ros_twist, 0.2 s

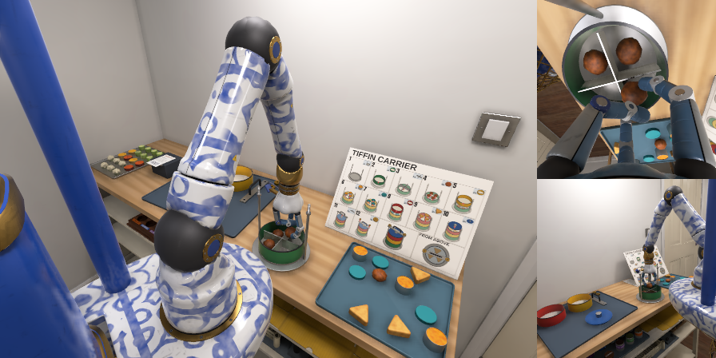R 407 128 84, 0 0 -100, 89 -46 0, 36, tips 0 23 115, 24 13 147, -24 13 147. Base. Camera -55 -352 648, 54 68 -50, 78 -63 0

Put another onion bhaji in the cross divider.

twist: {linear: {x: 0.021, y: -0.007, z: -0.082}, angular: {x: 0.00, y: 0.00, z: 0.00}}
gripper: {position: 0.020}
thumb: {thumb_x: 0.000, thumb_y: 0.000, thumb_z: 0.000}
index: {index_x: 0.000, index_y: 0.000, index_z: 0.000}
middle: {middle_x: 0.000, middle_y: 0.000, middle_z: 0.000}
cmd_vel: {linear: {x: 0.000, y: 0.000}, angular: {z: 0.00}}
